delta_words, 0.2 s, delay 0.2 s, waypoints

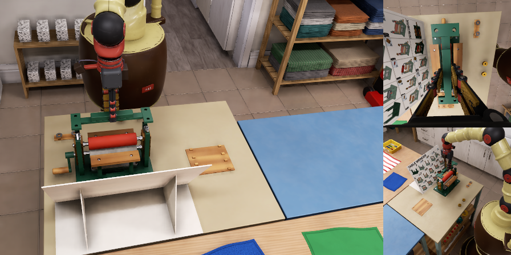R -154 773 876, 0 100 1, -26 -1 97, 22. Base. Camera 1017, 7 68 73, 99 -11 0

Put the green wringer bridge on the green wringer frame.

R left 1 down 13 near 1 tipaway 0 close 10 B501500500
